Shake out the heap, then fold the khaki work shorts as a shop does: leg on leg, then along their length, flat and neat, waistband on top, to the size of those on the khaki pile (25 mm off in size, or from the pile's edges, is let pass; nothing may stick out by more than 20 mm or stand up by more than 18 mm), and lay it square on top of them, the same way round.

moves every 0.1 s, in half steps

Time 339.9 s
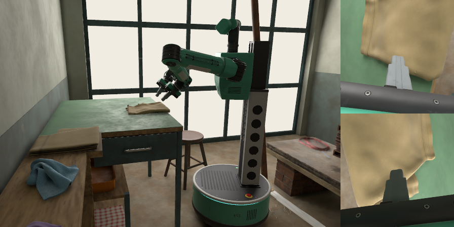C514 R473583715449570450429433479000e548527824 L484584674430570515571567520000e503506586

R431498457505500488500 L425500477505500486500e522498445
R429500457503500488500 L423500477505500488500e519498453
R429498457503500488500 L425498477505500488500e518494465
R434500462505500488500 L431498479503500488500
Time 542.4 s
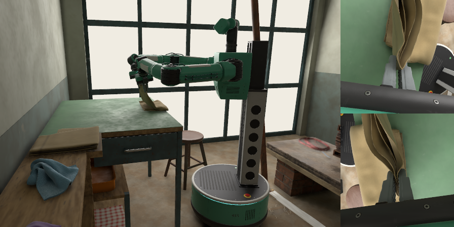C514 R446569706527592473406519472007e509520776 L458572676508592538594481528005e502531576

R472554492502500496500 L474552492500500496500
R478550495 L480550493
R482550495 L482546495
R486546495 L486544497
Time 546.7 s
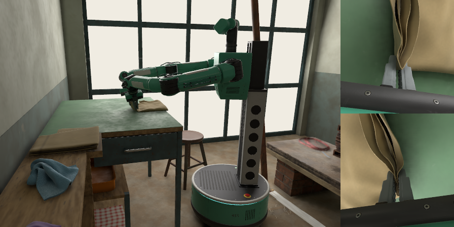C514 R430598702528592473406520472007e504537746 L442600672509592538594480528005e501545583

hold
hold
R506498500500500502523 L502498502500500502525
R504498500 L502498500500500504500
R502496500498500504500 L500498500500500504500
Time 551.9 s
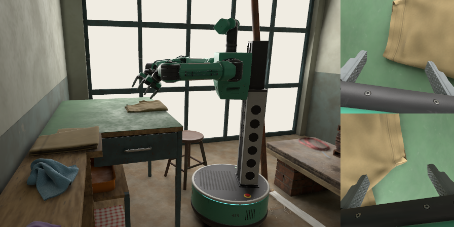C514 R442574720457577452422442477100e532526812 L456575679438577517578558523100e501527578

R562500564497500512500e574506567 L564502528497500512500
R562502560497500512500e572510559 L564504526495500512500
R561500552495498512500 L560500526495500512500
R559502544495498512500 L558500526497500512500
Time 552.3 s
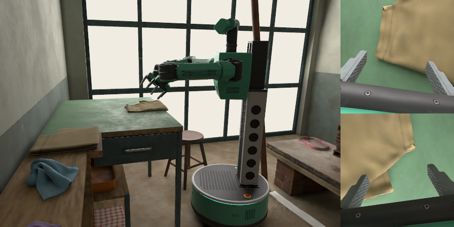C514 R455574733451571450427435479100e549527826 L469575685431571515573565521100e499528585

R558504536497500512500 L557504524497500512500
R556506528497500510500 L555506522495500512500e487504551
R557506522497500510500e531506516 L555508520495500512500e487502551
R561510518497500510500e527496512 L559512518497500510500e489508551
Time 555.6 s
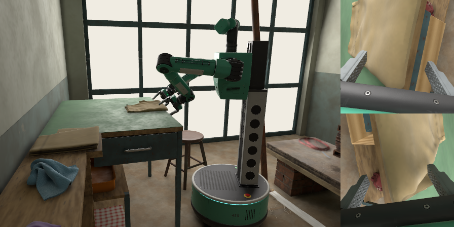C514 R473605741436554446445418484100e569544835 L488606691416554510555582516100e494519626

R502498494
L500498496
hold
hold
hold
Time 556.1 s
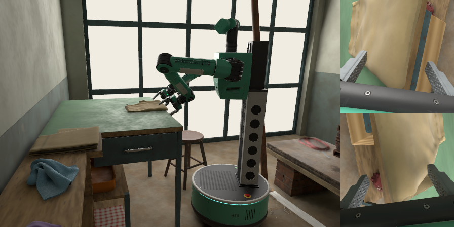C514 R473605741436554446445418484100e569544835 L488606691416554510555582516100e494519625

R502504498 L504506498
R502512498 L504514500
R502518496 L502518500502502500500
R500522498 L502520498
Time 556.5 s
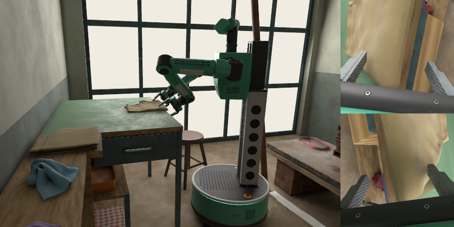C514 R473608741436554445445418484100e569546834 L488609691416554511555582516100e494521626

R500518498 L502518498
R502514498 L502514498
R502508498 L502510498
R502506498 L502506498
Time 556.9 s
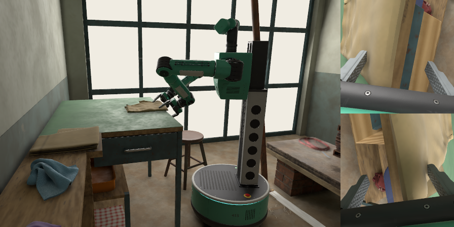C514 R473611741436554446445418484100e569548834 L488613691416554511555582516100e494524626

R504502500 L504502500
R508500501 L508500501
R512498501 L512500501
R514498501 L514498501
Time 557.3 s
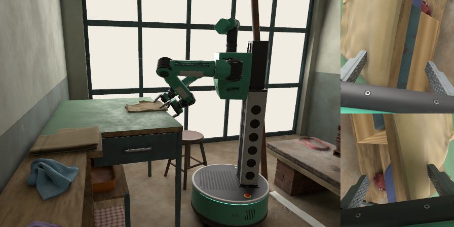C514 R475612741436554446445418484100e570548834 L489613692416554512555582516100e494525627

R516498503 L514498503
R516498503 L514498503
R514498501 L514498503
R510498499 L510498501
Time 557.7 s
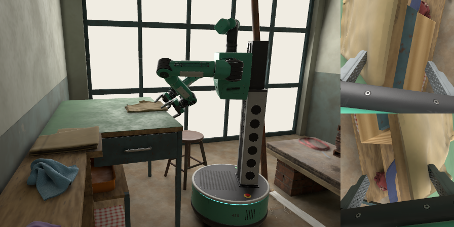C514 R477612742436554446445418484100e572548835 L492613693416554512555582516100e494526629

hold
hold
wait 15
R502502498 L502502498
R502504500 L502504498500500498500
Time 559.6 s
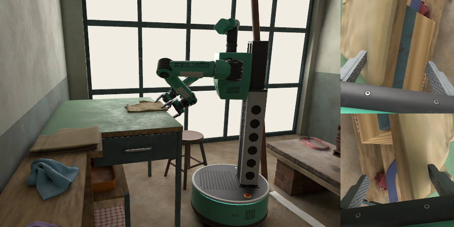C514 R477612742436554446445418484100e573548835 L492613693416554511555582516100e494526629

R502504500 L502504498
R502504500 L502504498
R504504498 L504504498
R506502498 L506502500
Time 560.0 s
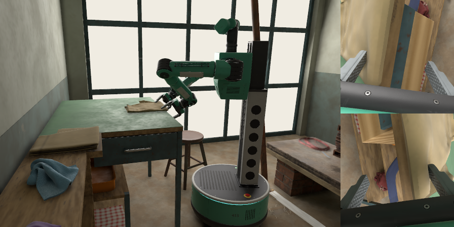C514 R478613742436554446445418484101e573549835 L492614693417554511555582516101e494527629

R510502501500500498500 L508500501
R512500503 L512500501
R514500503 L514500501e501504508
R514502501 L514502503e501502512
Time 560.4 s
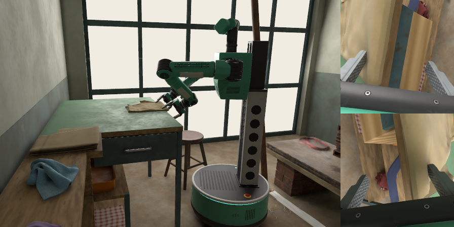C514 R479613743436554445445418484101e575548836 L494614693417554511555582516101e494527630

R512502501 L514502503
R512500501 L512500501
R510502501 L510500501
R508502501 L508500501
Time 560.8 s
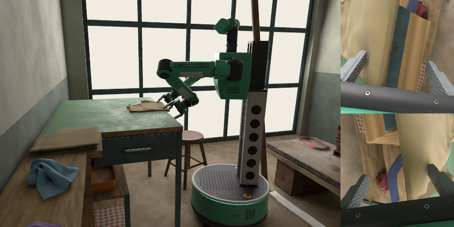C514 R481613743436554445445418484100e576548836 L496614694417554511555582516101e494528632

hold
L504500498
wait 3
R502502498 L500502498
R498502496 L496502496
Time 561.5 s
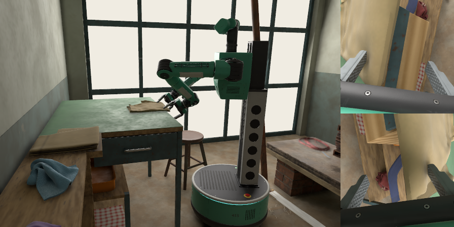C514 R481613744436554445445418484101e576548836 L496614694417554511555582516101e494528632

R494502496 L492502495
R490502495 L488502493500498498500
R488502493 L486502493
R488504493 L486502493
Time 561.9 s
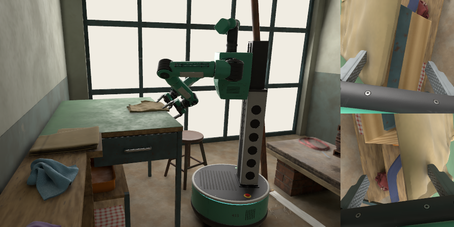C514 R480613743436554445445418484100e575549836 L494614693416554511555582516101e494527631

R490504493 L488502493
R492502495 L492502495
R496496498 L496496496
R498490498 L498490498
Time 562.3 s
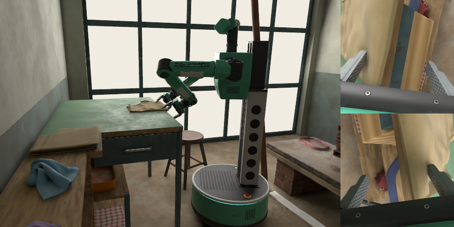C514 R478612742436553445445418484100e573549835 L493614693417554511555582516101e494526630

R500480498 L498480498
R502470496 L500470498
R502464496 L502464498
R502464498 L504464498
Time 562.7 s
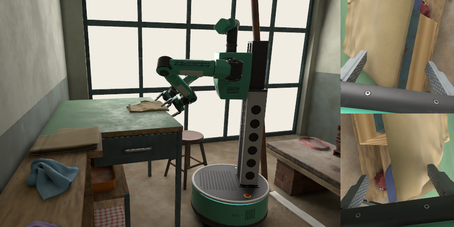C514 R478607742436554445445418484100e573545836 L492609693417555511556581516100e494523628

R508466501 L506466498
R512468501 L512468501e502476502
R520468503 L520468503
R524468504 L526468506
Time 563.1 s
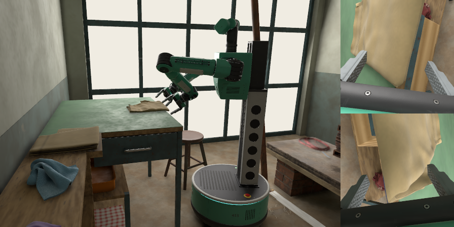C514 R480601743436554445445418484100e576541837 L494602693417555511556581516100e494518628

R522466505500502500500 L522468505
R516464503 L516466503
R508462499500500498500 L508464501
R500460496500500496500 L500460498502500498500
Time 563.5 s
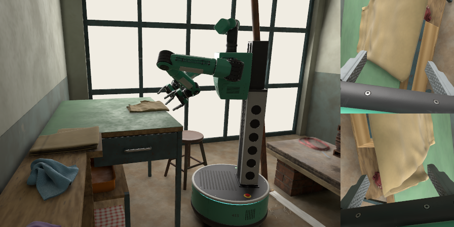C514 R483593744436555446444419484100e580537839 L498595694417555511556581517100e495514628

R492458495502500496500 L494458496502500496500
R490458495502500496500 L490456495502500496500
R488460493500500496500 L488460495500500496500
R486466493500502494460 L486466493500502496460e506464468
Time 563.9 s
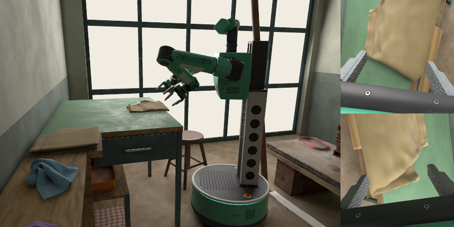C514 R482585743438557446441421483100e578533839 L496586694419557511558579517100e495507622

R482472493499510490500 L487472491494510494500
R481478491495518484500 L483476489486518495500
R477480486493522482500 L479478487480522495500
R473482484491524481500 L475480482480524495500
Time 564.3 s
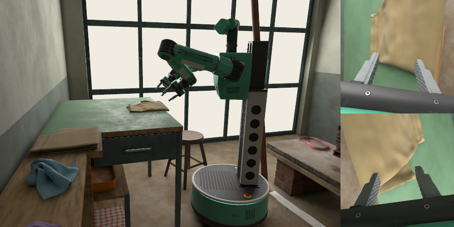C514 R477580742439562451432427493060e572532837 L492581692423562515563578504060e498498614

R469484484491524479500e449488483 L471482480480524495500
R465484482493524480500e443486478 L469482478482524495500
R463484480493524480500e443494476 L466482476482524495500
R461486479493524482500e444496474 L464482476480524495500
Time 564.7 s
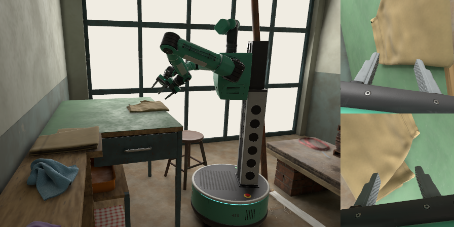C514 R470577738441568458422438510060e562530833 L485577688428567519564574482060e502490603

R461488477493524482500 L464486476480524493500
R459490477493522482500 L462488473482524493500
R459490477491524481500 L462490473482524495500
R460494475491524479500 L462492473480522495500e521470479
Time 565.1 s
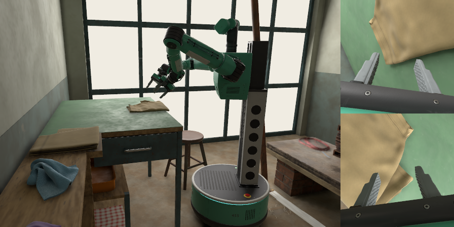C514 R461575734444574463417451527060e550529827 L476575683435573522563567461060e507483594

R461496477493524480500 L462494475480522495500
R461496477493524482488 L461496477480524495488e511490479
R462500475493524482500 L461500477482524495500e502512472
R460504473493522482500 L459506477482524495500e496526470
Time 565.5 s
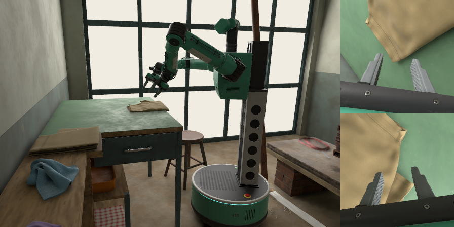C514 R452575729450580468417466544048e539528819 L468575678442579521557558441048e510480589

R458510471493522482500 L455512477480524495500e490540471
R454514471491524481500 L453516477480524495500e489536481
R452518467491524481500 L449520477480524495500e489530489
R452518467493524482500 L449522477480524495500e485542489
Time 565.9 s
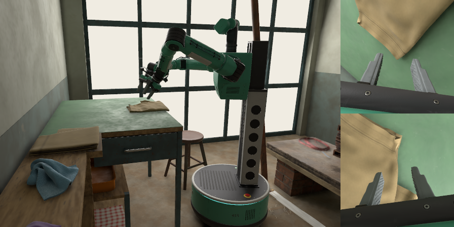C514 R442578723457585471422481560048e528529809 L457578673449584519547546425048e508487585

R454520467493524482500 L449524477480524495500
R454520467493524482500 L451524477480524495500
R458520469491524481500 L455522479482524495500
R464520472491524481500 L459522481482524495500
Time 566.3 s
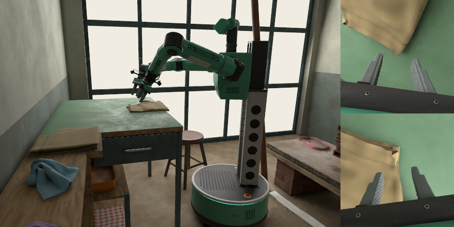C514 R432583715465589473432496573048e519531796 L446584668456588515535533412048e505492585

R468518476493524482500 L465520484480524495500
R473512480493524482500e473504448 L473516486480524495500
R483508487491524481500 L481512489480524495500
R493506491493522484500 L489506491482522495500
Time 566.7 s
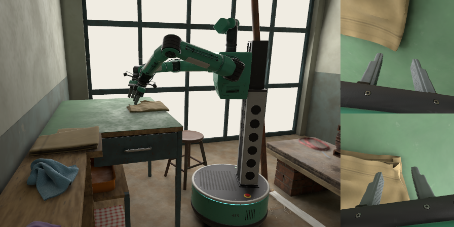C514 R426586711473592472446510584048e513532786 L440588665462592510519518404048e503495588

R498504494497514490500 L498504498488514497500
L500498500
hold
hold
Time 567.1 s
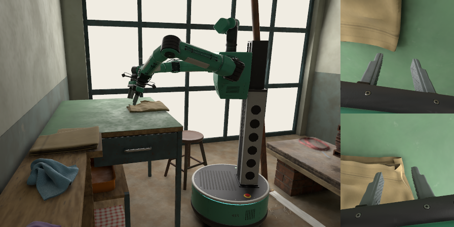C514 R426587710476593473452513587048e512533784 L439588665464593507513513402048e502495590

hold
hold
R502498502
R502498504
hold
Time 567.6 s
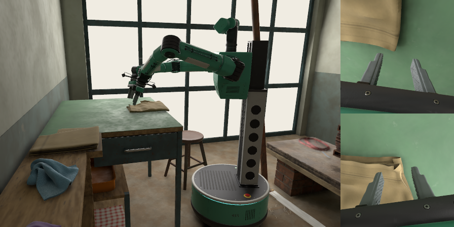C514 R426587711476593473452513587048e513533784 L439588665464593507514513402048e502495590

hold
hold
R506510498 L502512504
R508524499 L501524508e489532507
R508532501 L503530510e486550501
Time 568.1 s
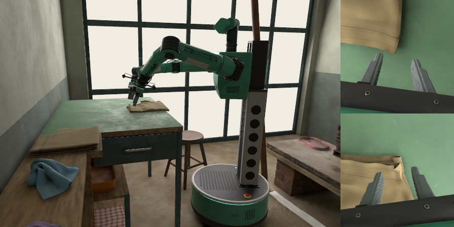C514 R426590711476593473452513587048e513534784 L439591666464593507514513402048e501498590

R508530501 L501530510
R510526499 L501530510
R510528499e502514498 L503530510
R508526501e498508496 L503526508
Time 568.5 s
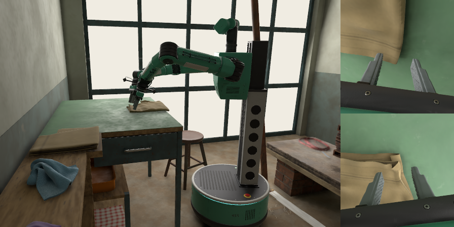C514 R428596711476593473452513587048e513537785 L439598668464593507514513402048e499504592

R504520500e498512494 L502522504
R502518500e500518494 L502518500
R502516500e499514492 L502516498
R502514500500498500500e500512494 L502514498500500498500
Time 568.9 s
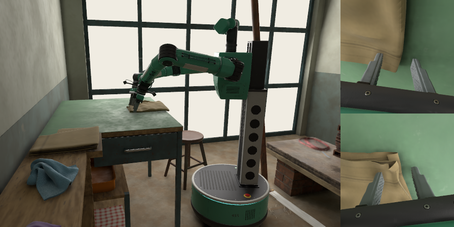C514 R428601711476593473452513587048e513539785 L439602668464593507513513402048e498506593

R502508498e497506492 L502508500
R502506498 L502504500
R502504500500500500492 L502504500500500500492
R504502498 L502502502
